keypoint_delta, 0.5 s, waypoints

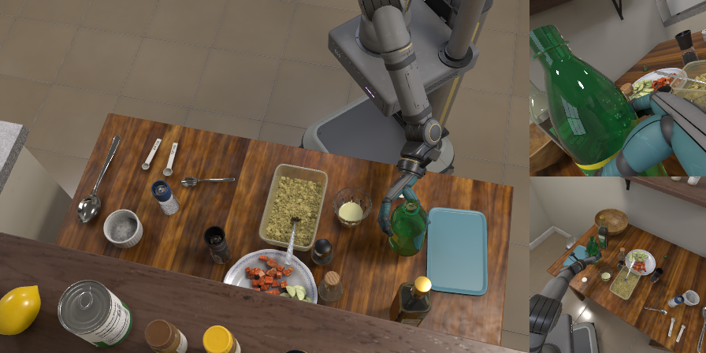R 220 1246 474, 28 30 -91, -96 11 -26, 70, tips 11 -4 105, 18 78 105, 3 79 105. Camera 1398, -7 90 44, 100 7 0

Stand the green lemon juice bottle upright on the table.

R489538479482521500511502504t503538499i499472497m500483498
